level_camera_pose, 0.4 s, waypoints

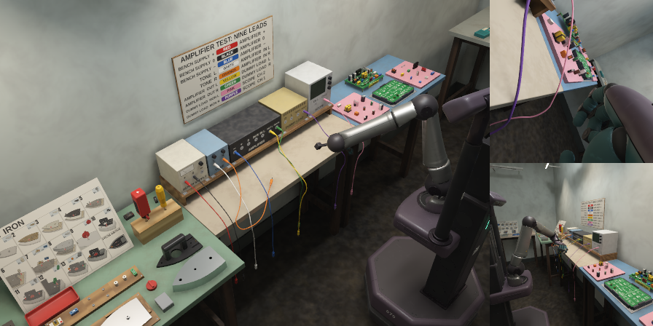R 408 1261 1542, 48 86 20, 19 -32 93, 18, tips 17 24 107, 17 70 108, 7 43 74, -10 40 66, -22 39 60. Base. Camera 2113, -4 65 76, 100 6 0
R602815636548586520519468593018t500500500i500500500m500500500r500500500l500500500 B500500500

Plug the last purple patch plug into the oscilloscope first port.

R608843630569557545473464589018m500500499l501500499
